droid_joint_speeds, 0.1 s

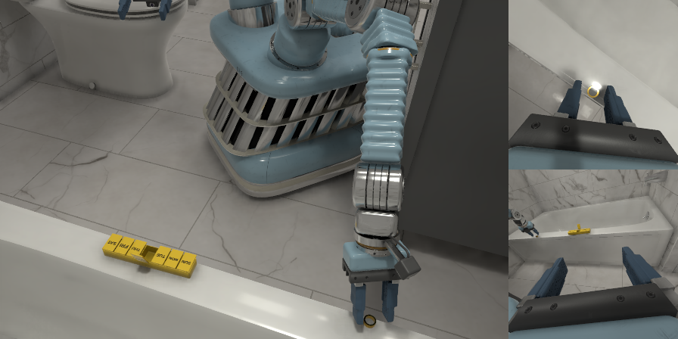R joints -7 18 -1 145 120 47 7, 435 6 245, 47 84 -27, 87 -50 -2, 94. L joints 80 44 19 67 142 -30 24, 294 848 31, 14 40 -91, 94 -34 0, 40. Torso joints 186. Camera 635 1120 712, -31 -67 -68, -91 42 0

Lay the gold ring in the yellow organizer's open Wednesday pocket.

[0.00, 0.00, 0.00, 0.00, 0.00, 0.00, 0.00, 0.00, -0.01, 0.12, 0.01, -0.14, 0.00, -0.03, -0.04, 0.58, 0.000]
